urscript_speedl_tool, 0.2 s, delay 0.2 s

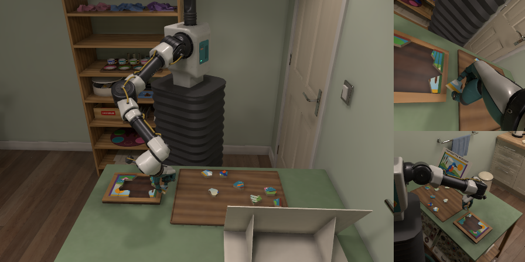R -151 827 1021, 1 100 2, 43 -2 90, 19, tips 15 22 124, 15 69 126, 7 44 66, -10 42 59, -22 41 53. Base. Camera 898, 0 48 88, 100 1 0

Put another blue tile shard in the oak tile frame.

speedl(in_tool([0.106, -0.020, 0.019, 0.00, 0.02, -0.73]), a=5)
rq_move(243)
set_thumb([0.000, 0.000, 0.000])
set_index([0.000, 0.000, 0.000])
set_middle([0.000, 0.000, 0.000])
set_ring([0.000, 0.000, 0.000])
set_little([0.000, 0.000, 0.000])
set_base([0.000, 0.000, 0.00])
